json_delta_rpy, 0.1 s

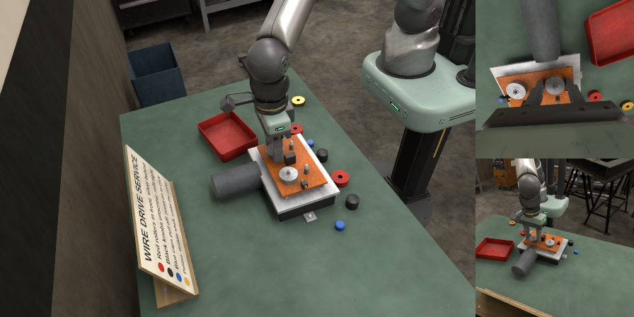R 543 225 86, 0 0 -100, -7 -100 0, 46. Camera 727 765 648, -13 -69 -71, -95 30 -12

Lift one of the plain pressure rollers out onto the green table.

{"arm": {"position": {"x": -0.2, "y": -0.1, "z": -0.7}}}
